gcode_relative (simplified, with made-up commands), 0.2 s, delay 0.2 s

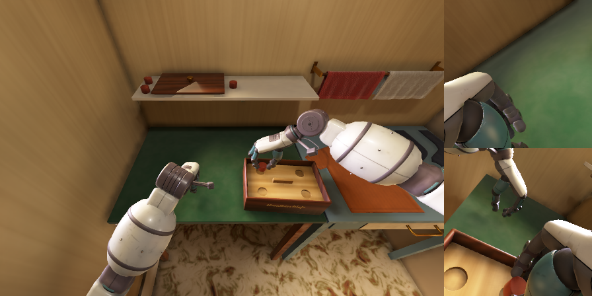R 627 -169 132, 0 2 -100, 22 98 2, 26, tips 22 33 153, 30 80 154, 6 80 155. L 580 117 50, 1 1 -100, -100 -5 -1, 17, tips 21 -39 153, 30 -76 154, 6 -77 154. Base. Head 0 46. Camera 187 0 683, 70 0 -72, 0 -100 0

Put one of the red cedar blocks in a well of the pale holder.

T1 G91 G1 X-0.4 Y0.0 Z-1.2 A0.0 B0.0 C0.0 S11.4
T2 G91 G1 X0.0 Y0.0 Z0.0 A0.0 B0.0 C0.0 S17.1
